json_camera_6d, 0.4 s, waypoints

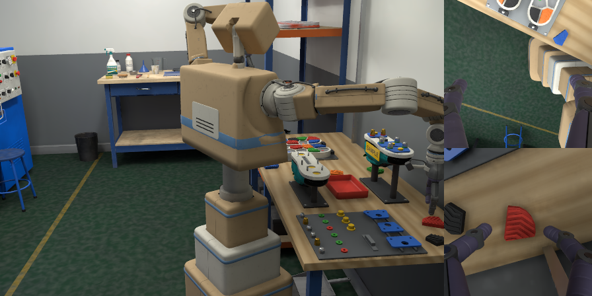R 655 179 1331, 1 95 30, 31 -29 90, 66, tips 0 -42 146, 0 41 147. L 102 -326 1921, 2 95 30, 50 25 -83, 126, tips 0 75 146, 0 -74 147. Base. Camera 649, -2 -95 -30
{"right": {"position": [0.655, 0.179, 1.331], "rotation": [-0.950, -0.086, 0.301, 0.313, -0.292, 0.904], "gripper": 0.066, "thumb": [0.000, -0.042, 0.146], "index": [0.000, 0.041, 0.147]}, "left": {"position": [0.102, -0.326, 1.921], "rotation": [0.863, -0.169, 0.476, 0.504, 0.246, -0.828], "gripper": 0.126, "thumb": [0.000, 0.075, 0.146], "index": [0.000, -0.074, 0.147]}, "base": [0.000, 0.000, 0.000]}

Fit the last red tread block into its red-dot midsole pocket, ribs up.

{"right": {"position": [0.673, 0.211, 1.339], "rotation": [-0.949, -0.072, 0.306, 0.313, -0.295, 0.903], "gripper": 0.066, "thumb": [0.000, -0.042, 0.146], "index": [0.000, 0.041, 0.147]}, "left": {"position": [0.102, -0.326, 1.921], "rotation": [0.863, -0.168, 0.476, 0.504, 0.245, -0.828], "gripper": 0.126, "thumb": [0.000, 0.075, 0.146], "index": [0.000, -0.074, 0.147]}, "base": [0.000, 0.000, 0.000]}
